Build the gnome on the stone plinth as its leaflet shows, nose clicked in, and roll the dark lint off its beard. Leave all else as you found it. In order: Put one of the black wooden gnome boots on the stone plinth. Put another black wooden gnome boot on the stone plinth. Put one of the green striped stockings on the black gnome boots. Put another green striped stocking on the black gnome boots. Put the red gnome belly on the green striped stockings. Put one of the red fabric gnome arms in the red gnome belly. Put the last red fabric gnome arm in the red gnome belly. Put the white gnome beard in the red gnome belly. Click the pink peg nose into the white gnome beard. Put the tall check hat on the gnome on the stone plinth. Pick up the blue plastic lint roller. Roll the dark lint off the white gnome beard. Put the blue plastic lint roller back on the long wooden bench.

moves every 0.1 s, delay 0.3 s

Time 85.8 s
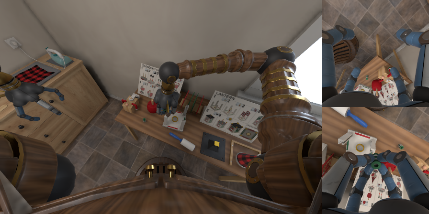C557 R510638332499600501429499571018t500483679i519500679m500520680r482501679e612563340 L338630332500600500411500545130t500575679i574500679m500426679r425500679e328569228 E500557

R565500496500504499500e556497445
R564500496499504499500e551495441
R564500496499504499500e545495438
R564500496500504499500e540495434
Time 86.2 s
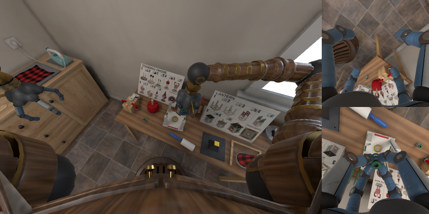C557 R538638331499600501433499574018t500483679i519500679m500520680r482501679e639562320 L338630332500600500411500545130t500575679i574500679m500426679r425500679e328569228 E500557

R564500496500504499500e535493432
R564500496500503499500e527496433
R564500496500503499500e522495433
R564500496500504499500e516495436
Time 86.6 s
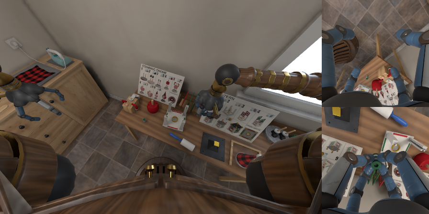C557 R566639329499600500438499578018t500483679i519500679m500520680r482501679e660561291 L338630332500600500411500545130t500575679i574500679m500426679r425500679e328569228 E500557

R564499497500504499500e511494441
R563500497500504499500e507496446
R563501496500504499500e503497452
R563501496500504499500t501510495i483504490m500481490e500497458
